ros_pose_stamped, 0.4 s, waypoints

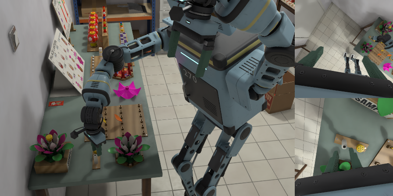R 573 -93 76, -2 0 -100, 13 -99 0, 30. L 445 318 688, 21 0 -98, 0 -100 0, 110. Base. Camera 898 867 1084, -42 -69 -59, -85 52 0
right_pose: {position: {x: 0.5734, y: -0.0927, z: 0.0762}, orientation: {x: 0.998, y: 0.065, z: -0.009, w: 0.000}}
right_gripper: {position: 0.0296}
left_pose: {position: {x: 0.4453, y: 0.3181, z: 0.6879}, orientation: {x: 0.994, y: 0.000, z: 0.105, w: 0.000}}
left_gripper: {position: 0.1100}
base: {forward: 0.0000, left: 0.0000, turn_left: 0.000}

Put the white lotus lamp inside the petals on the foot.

right_pose: {position: {x: 0.5837, y: -0.0948, z: 0.0682}, orientation: {x: 0.999, y: 0.051, z: -0.002, w: 0.000}}
left_pose: {position: {x: 0.4453, y: 0.3182, z: 0.6876}, orientation: {x: 0.994, y: 0.000, z: 0.105, w: 0.000}}
